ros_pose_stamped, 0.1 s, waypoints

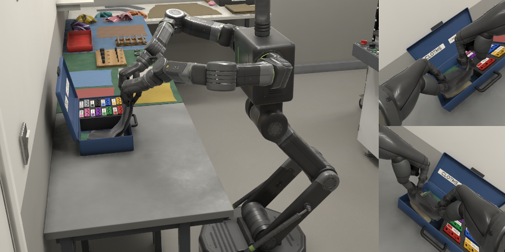R 560 -29 1030, 20 25 -95, 94 24 26, 0, tips 15 37 125, 24 48 125, 4 47 126, -10 43 56, -22 42 51. L 561 64 1032, 20 -26 -95, -94 24 -26, 0, tips 15 -36 125, 24 -48 125, 8 -48 126, -10 -43 56, -22 -42 51. Base. Camera 673 1883 1808, -17 -88 -44, -98 19 -1
right_pose: {position: {x: 0.5599, y: -0.0291, z: 1.0304}, orientation: {x: 0.595, y: 0.787, z: 0.163, w: 0.003}}
right_gripper: {position: 0.0000}
right_thumb: {thumb_x: 0.0149, thumb_y: 0.0366, thumb_z: 0.1249}
right_index: {index_x: 0.0239, index_y: 0.0482, index_z: 0.1250}
right_middle: {middle_x: 0.0037, middle_y: 0.0466, middle_z: 0.1256}
right_ring: {ring_x: -0.0100, ring_y: 0.0432, ring_z: 0.0558}
right_little: {little_x: -0.0217, little_y: 0.0419, little_z: 0.0512}
left_pose: {position: {x: 0.5607, y: 0.0635, z: 1.0322}, orientation: {x: -0.594, y: 0.787, z: -0.163, w: 0.002}}
left_gripper: {position: 0.0000}
left_thumb: {thumb_x: 0.0147, thumb_y: -0.0358, thumb_z: 0.1253}
left_index: {index_x: 0.0240, index_y: -0.0481, index_z: 0.1250}
left_middle: {middle_x: 0.0081, middle_y: -0.0482, middle_z: 0.1262}
left_ring: {ring_x: -0.0103, ring_y: -0.0431, ring_z: 0.0559}
left_little: {little_x: -0.0219, little_y: -0.0419, little_z: 0.0508}
base: {forward: 0.0000, left: 0.0000, turn_left: 0.000}

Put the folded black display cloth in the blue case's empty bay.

right_pose: {position: {x: 0.5474, y: -0.0307, z: 1.0124}, orientation: {x: 0.596, y: 0.787, z: 0.160, w: 0.001}}
right_thumb: {thumb_x: 0.0175, thumb_y: 0.0585, thumb_z: 0.1164}
right_index: {index_x: 0.0204, index_y: 0.0391, index_z: 0.1210}
right_middle: {middle_x: 0.0047, middle_y: 0.0370, middle_z: 0.1198}
right_ring: {ring_x: -0.0102, ring_y: 0.0435, ring_z: 0.0556}
right_little: {little_x: -0.0213, little_y: 0.0418, little_z: 0.0512}
left_pose: {position: {x: 0.5466, y: 0.0643, z: 1.0122}, orientation: {x: -0.595, y: 0.788, z: -0.159, w: 0.000}}
left_gripper: {position: 0.0009}
left_thumb: {thumb_x: 0.0176, thumb_y: -0.0589, thumb_z: 0.1171}
left_index: {index_x: 0.0203, index_y: -0.0378, index_z: 0.1212}
left_middle: {middle_x: 0.0049, middle_y: -0.0377, middle_z: 0.1207}
left_ring: {ring_x: -0.0104, ring_y: -0.0434, ring_z: 0.0558}
left_little: {little_x: -0.0215, little_y: -0.0416, little_z: 0.0514}
base: {forward: 0.0006, left: -0.0007, turn_left: 0.000}
